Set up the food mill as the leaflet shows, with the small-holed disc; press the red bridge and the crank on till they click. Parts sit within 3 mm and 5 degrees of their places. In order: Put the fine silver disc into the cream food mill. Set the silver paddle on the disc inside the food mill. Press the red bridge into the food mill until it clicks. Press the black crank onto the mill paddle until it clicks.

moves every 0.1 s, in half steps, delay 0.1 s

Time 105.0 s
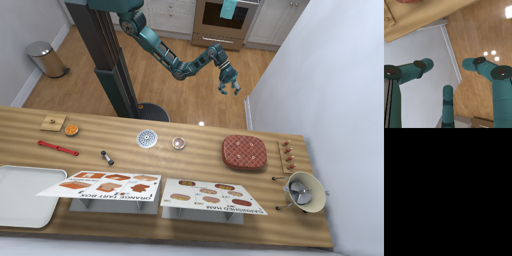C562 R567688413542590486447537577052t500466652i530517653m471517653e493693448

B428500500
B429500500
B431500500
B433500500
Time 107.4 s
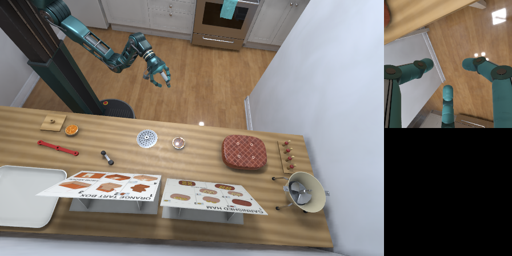C562 R481687417542590486447537577052t500466652i530517653m471517653e407693452

E485500
E461500
E429500
E398500
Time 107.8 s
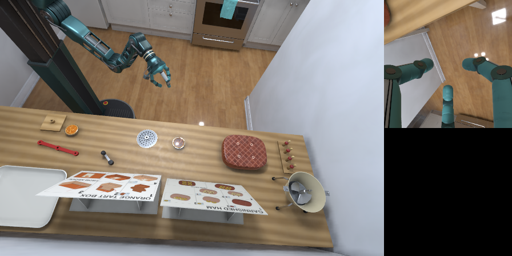C562 R481687417542590486447537577052t500466652i530517653m471517653e407693452

E372500
E354500
E346500
E347500
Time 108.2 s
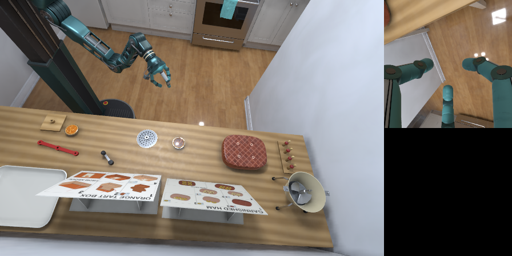C562 R481688417542590486447537577052t500466652i530517653m471517653e407693452

E359500
E380500
E410500
E444500
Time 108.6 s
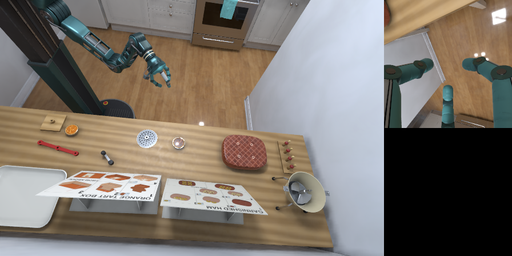C562 R481688417542590486447537577052t500466652i530517653m471517653e407693452

hold
hold
hold
hold
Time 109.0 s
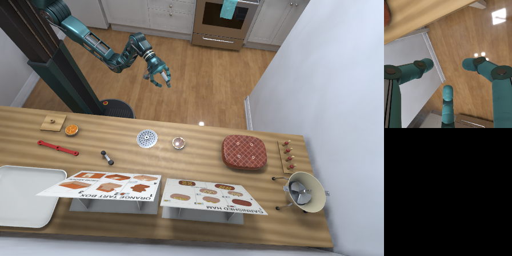C562 R481688417542590486447537577052t500466652i530517653m471517653e407693452

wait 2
R480502485498502498500t500498501i502501500m498501500
R457502471496504494500
R431504454496508492500
R412508443494512494500
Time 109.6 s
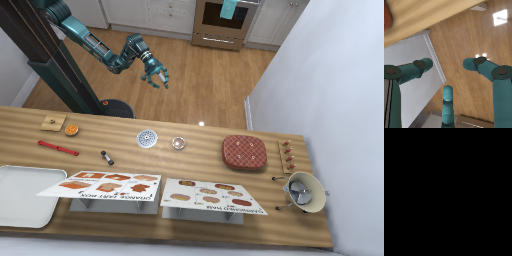C562 R475688413545588484450540577055t500464653i531518653m469518653e402698449

R400510439490516496500
R398510437490518496500
R396510439490520496500
R396512443490522498500
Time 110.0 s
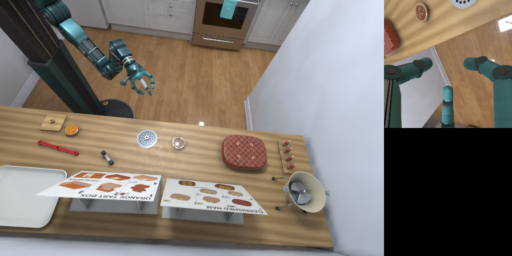C562 R453690399546585473462547580056t500464653i531518653m469518653e389707446

R395512445492522500500
R394514445492522500500
R394516445494524502500
R393516447496524502500
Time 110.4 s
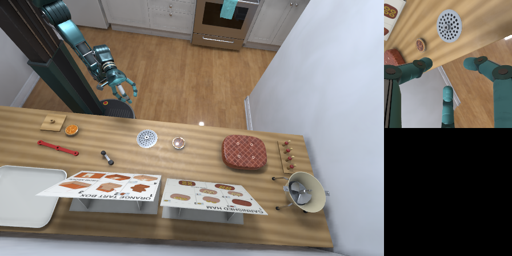C562 R429693386541582460476552582056t500464653i531518653m469518653e376713444

R395516447496524502500
R395518447496526504500
R396520445498526506500
R396522445498524506500
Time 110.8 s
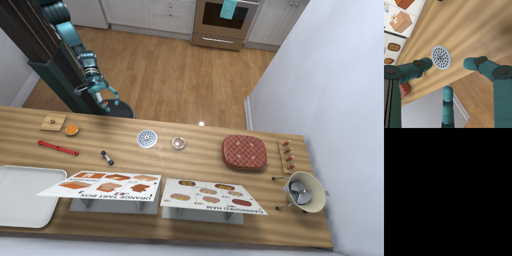C562 R406696375532581451491554584056t500464653i531518653m469518653e365717443

R398524445500524504500
R398524445502524504500
R400526443502524506500
R400528443504524508500
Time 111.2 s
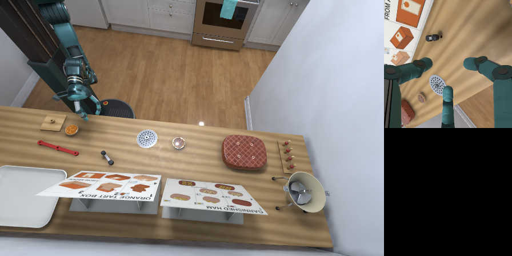C562 R383702362520583447504553585056t500464653i531518653m469518653e356718442

R400530443508522508500
R400532443510520508500
R400536443512520508500
R402540445514518506500
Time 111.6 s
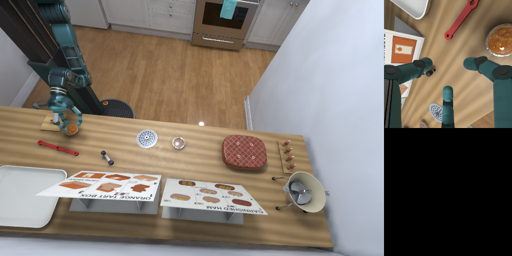C562 R360709350507587451515548586056t500464653i531518653m469518653e350716436

R407548449516516504500
R417554458516514504500
R445554470514510502500
R470546485512506500500
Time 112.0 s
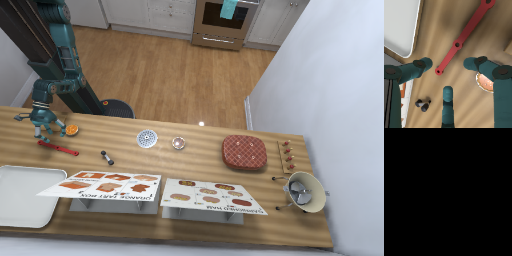C562 R340720340499592462524538590056t500464653i531518653m469518653e344713430

R488526496
hold
R502500500500500500500
R502500500
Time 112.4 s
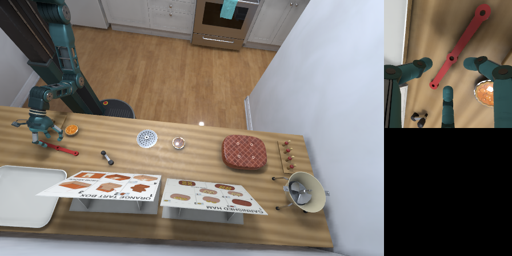C562 R338725339499594465525534591056t500464653i531518653m469518653e344713430

Rt500504500i497498500m503498500
R500504496506500500500t500503499i497498499m503498499
R500508492516500500500t500507498i492495498m508495498
R502514488524500499500t500501500i499500500m501499500
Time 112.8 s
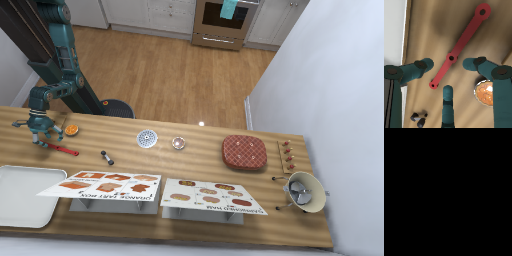C562 R338725338499595469525531592050t500467652i529517652m471517652e344711427

R502520486530500499500t500505499i495497499m505497499
R502526486534502499500t500500501i501500501m499501501
R502530488532502499500t500504499i495497499m505497499
R502538492522500499500t500499501i502501501m498501501
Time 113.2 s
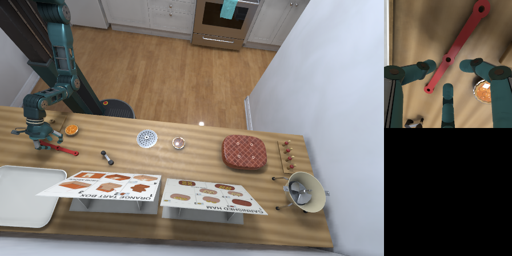C562 R338731336500600492526508596042t500470652i525515652m475515652e344703416

R500546496512500500500
R500542500
R500532500t500503500i498499500m502499500
R500522500t500506500i495497500m505497500
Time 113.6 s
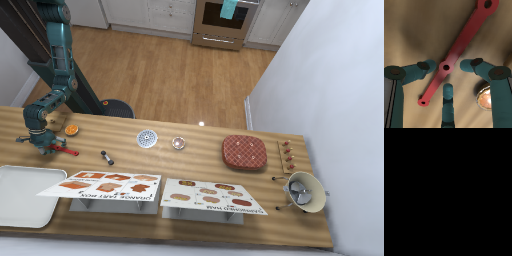C562 R339740335500600500526500597044t500470653i526515653m474515653e344703415

R500512500
R500506500t500505500i496497500m504497500
Rt500505500i495497500m505497500
R500502502t500501500i498499500
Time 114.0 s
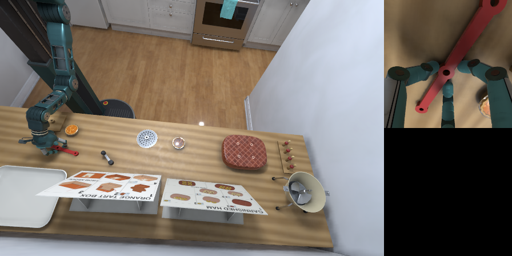C562 R339742335500600500526500596033t500476653i522513653m478513653e344703416

R500504502i500500499m505497500
Rm506497499
Rm506497499
Rt500502499m502499499
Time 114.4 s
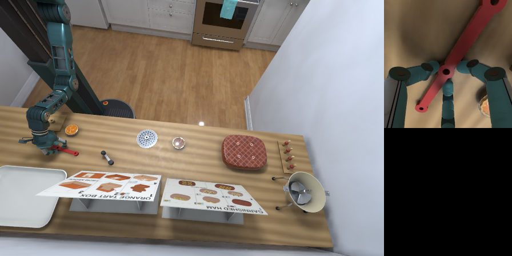C562 R339742335500600500526500597031t500475653i521512652m481511653e344703416

Rt500507497i494497498m506497497
R498504500t500512495i489493495m511494494
R498502500t500514494i485491493m515491492
Ri488493494m513492493
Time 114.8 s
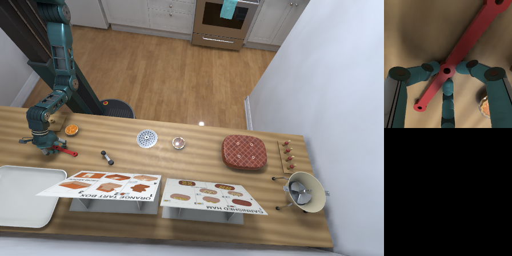C562 R339742335500600500526501597025t500477652i518510651m484509651e344703416

R500498502t500513495i490494495m511493494
hold
R500500500i491494496m509493495
R500496498
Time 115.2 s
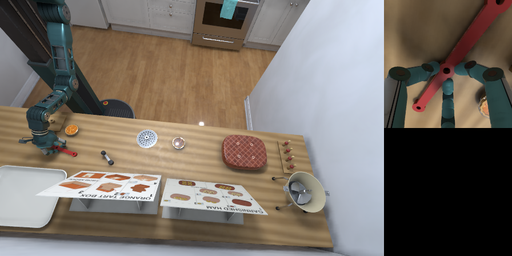C562 R339742336500600500526500596023t500477652i517510650m486508651e344703416

R500476500500498500500i491493496m509493496
R502454498496498500500i491493495m509493495
R506440498482496499500i491493495m509493495
R510436498466494499500i491492495m509492495
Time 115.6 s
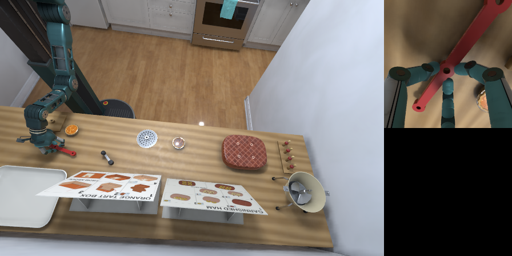C562 R339735335500600497525503597023t500477652i517510651m486508651e344704416

R514444498458494501500i491492495m508492495
R518454497454494501500i492492495m508492495
R526454493452492501500i492492495m508492495
R534448487454490499500i492492495m508492495
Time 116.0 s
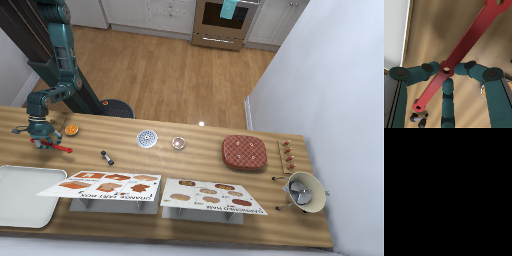C562 R342724333500594465520534592023t500477652i517510651m486508651e345712427

R551440481458488499500i492491495m507492495
R567436478462486499500i492491495m507491495
R585438478468482499500i492491495m507491495
R597442483474480499500i493491495m507491495
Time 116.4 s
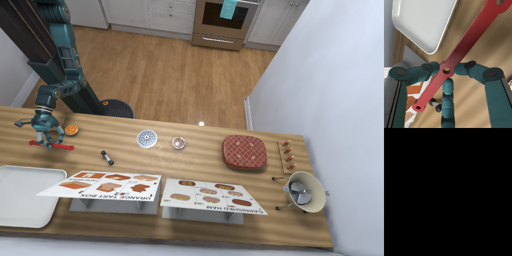C562 R355710328505579438512561579023t500477652i517510651m486508651e349714431

R604446489482478499500t500514494i493491495m506491495
R610452497490478500500i493491495m506491496
R614456509496476500500i493491495m506491496
R613462523500476502500i493490495m506491496
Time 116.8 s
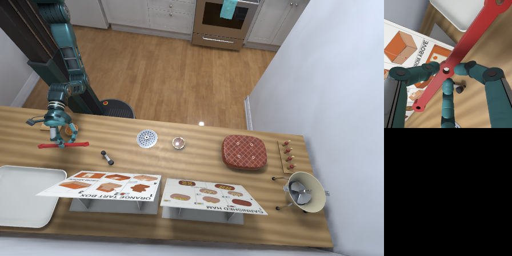C562 R379698326516571432500569572023t500477652i517510650m486508651e357711428

R609468535502476502500i493490496m506491496
R607470547504476500500i493490496m506491496
R602474559508476498500i494490496m505491496
R596476571510476498500i494490495m505491496
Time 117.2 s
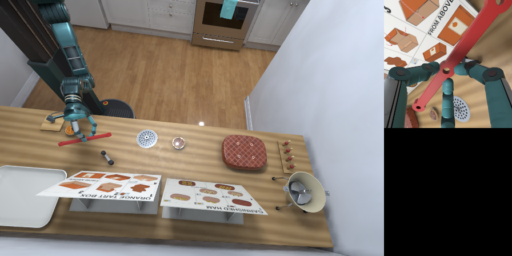C562 R403691335527573437486568572023t500477652i517510651m486508651e366708427

R588482580512478500500i494490495m505491496
R580484588512478502500i494490495m505490496
R567486594512482502500i494490496m505490496
R553490594512486504500i494490496m504490497
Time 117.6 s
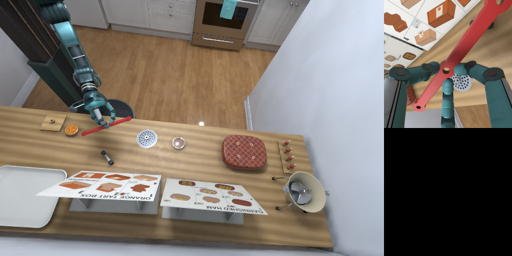C562 R422688353536578449473561574023t500477652i517510650m486508651e375706430

R536494575510490506500i494490496m504490497
R523496553508494506500i494490496m504490497
R509498526t500515494i495489496m504490496
Ri495489496m504490496
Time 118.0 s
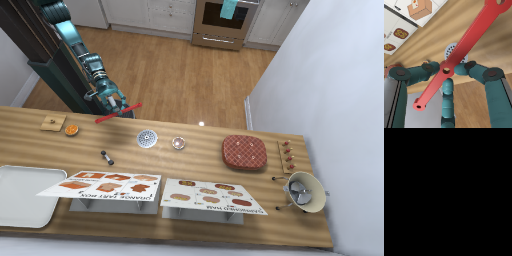C562 R429687368536582456467556576023t500477652i517510650m486508652e380706433

Rt500514494i495489496m504490496
Ri495489496m504490496
Ri495489496m504490497
Ri495489496m504490497 B505500504
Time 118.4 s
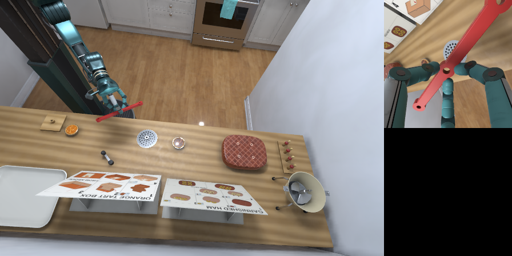C562 R429687368536582456467555576023t500477652i517510650m486508651e380706432

Ri495489496m504490497 B514500511
R504500500i495489496m504490496 B525500520
Ri495489496m504490496 B534501528
R512504503i495489496m504490496 B543501535
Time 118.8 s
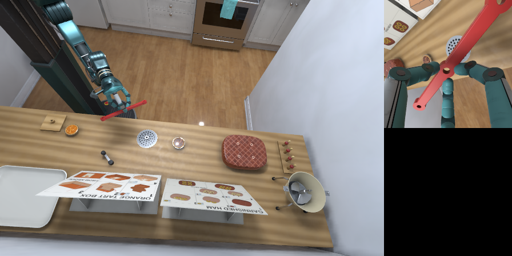C562 R440686372538582458464555575023t500477652i517510650m486508652e392705435

Ri495489496m504490496 B550502540
Ri495489496m504490496 B557502545
R502498502i495489496m504490496 B562503549
Ri495489496m504490496 B565503551
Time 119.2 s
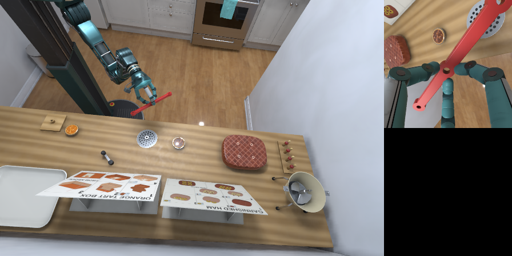C562 R476687388543582463454555570023t500477652i517510650m486508651e421705445

Ri495489496m504490496 B566503553
R501500502i495489496m504490496 B567503553
Ri495489496m504490496 B567504553
Ri495489496m504490496 B564503550
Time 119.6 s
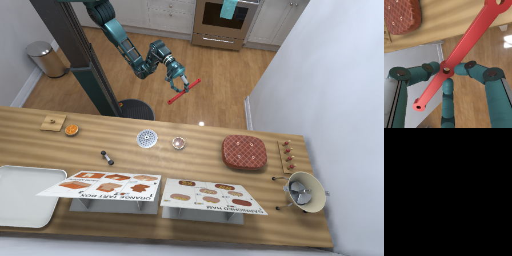C562 R517687415548582470443555561023t500477652i517510650m486508651e454705463

Ri495489496m504490496 B559503545
Rt500515493i495489496m504490496 B553503541
Ri495489496m504491497 B547502537
Ri495489496m504491497 B539502529
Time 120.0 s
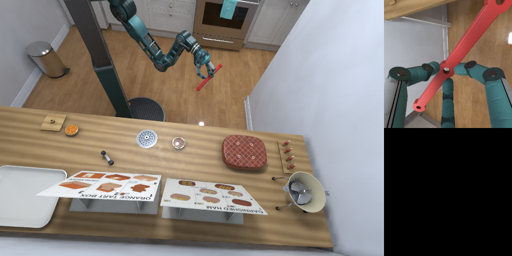C562 R549687444552583477435555553023t500477652i517510650m486508651e478705480

Ri495489496m504490497 B530501522
Ri495489496m504490496 B520501514
R494498494i495489496m504490496 B510501507
Ri495489496m504490496 B504501501
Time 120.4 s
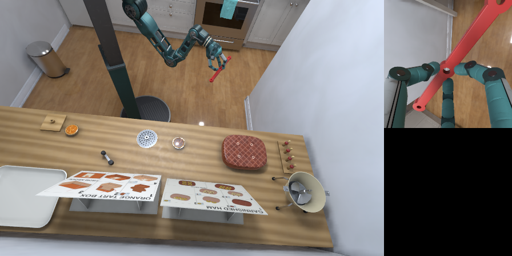C562 R562687458553582480432555549023t500477652i517510650m486508651e487705488

R493496496i495489496m504490496 B506501493
Ri495489496m504490496 B513501485
Ri495489496m504490496 B520500475
Ri495489496m504491497 B527500465
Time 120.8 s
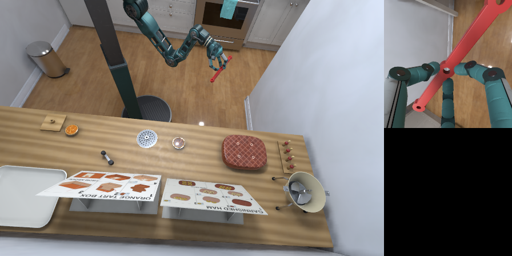C562 R563686455553582479434555550023t500477652i517510650m486508651e491705487

R504504500i495489496m504491497 B534499458
Ri495489496m504491497 B540499451
R499500497i495489496m504490496 B545498443
Ri495489496m504490496 B550497437
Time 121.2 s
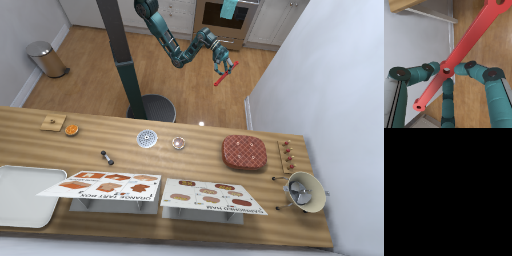C562 R572687445550582473440555558023t500477652i517510650m485508651e504706485

R503500499i495489496m504490496 B555496431
Ri495489496m504491497 B559496428
Ri495489496m504491497 B563495425
Ri495489496m504491497 B566495422
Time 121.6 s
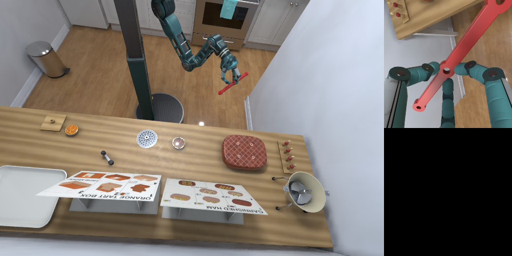C562 R581686424543582463453555569023t500477652i517510650m485508651e524705476

Ri495489496m504490496 B568494420
Ri495489496m504490496 B569494418
Ri495489496m504490496 B571493417
Ri495489496m504491497 B571493418
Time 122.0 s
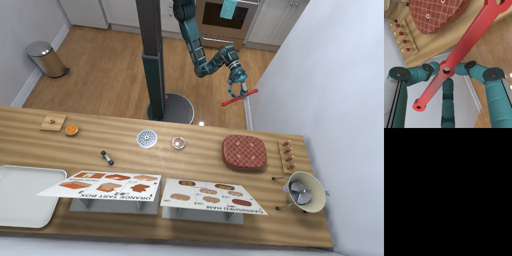C562 R587686397533582454472555578023t500477652i517510650m486508651e544705462

Ri495489496m504491497 B571494420
Ri495489496m504491497 B570494423
Ri495489496m504490496 B569494423
Ri495489496m504490496 B566494425
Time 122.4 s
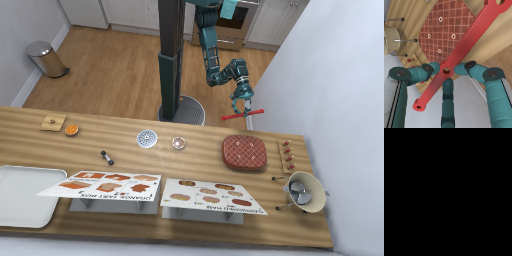C562 R586687368520582447492555583023t500477652i517510650m485508651e561705442

Ri495489496m504490496 B563495430
Ri495489496m504491497 B559495434
Ri495489496m504491497 B556495438
Ri495489496m504491497 B551496443
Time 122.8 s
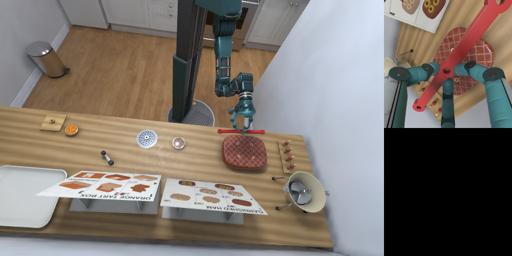C562 R580687344508582444511555583023t500477652i517510650m486508651e571705422

Ri495489496m504491497 B546497451
Ri495489496m504490496 B540497456
R498498501i495489496m504490496 B535497462
Ri495489496m504490496 B529498471
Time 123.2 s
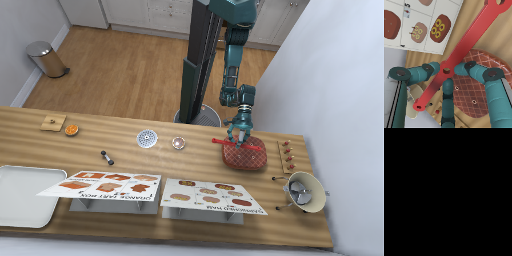C562 R571687328499582443524555580023t500477652i517510650m485508651e575705408

R500498503i495489496m504491497 B522498481
Ri495489496m504491497 B515499488
R501498504i495489496m504491497 B508499494
Ri495489496m504490496
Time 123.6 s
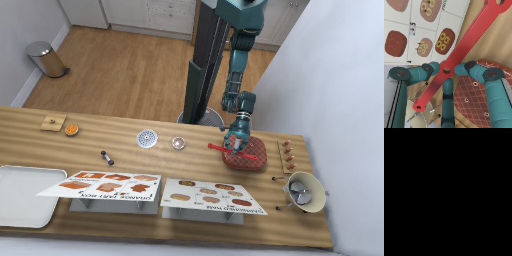C562 R569687321495582444529555578023t500477652i517510650m485508651e578705402

Ri495489496m504490496
Ri495489496m504490496
Ri495489496m504491497
Ri495489496m504491497
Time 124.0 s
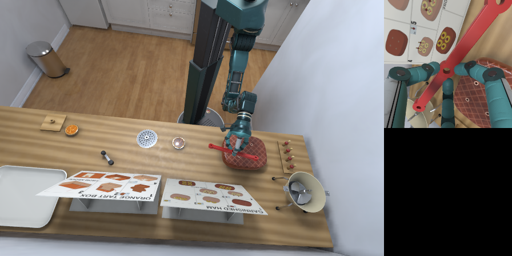C562 R569686322495582443529555578023t500477652i517510650m486508651e578705402

Ri495489496m504491497
Ri495489496m504491496
Ri495489496m504490496
Ri495489496m504490496
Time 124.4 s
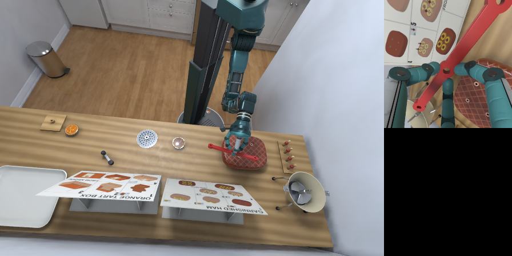C562 R568687321495582444529555578023t500477652i517510650m486508651e578705402

Ri495489496m504491497
Ri495489496m504491497 B500500499
Ri495489496m504491497 B502500495
Ri495489496m504491497 B505500487
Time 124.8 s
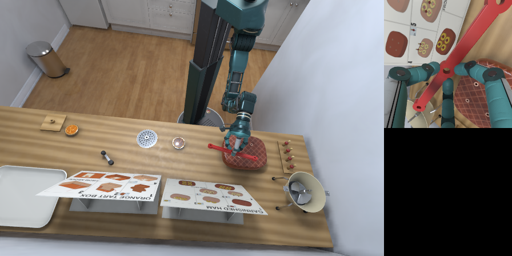C562 R567687321495582444530555578023t500477652i517510650m485508651e577705401

Ri495489496m504490496 B508500480
Ri495489496m504490496 B511500474
Ri495489496m504490496 B514500467
R499500499i495489496m504491497 B517500461
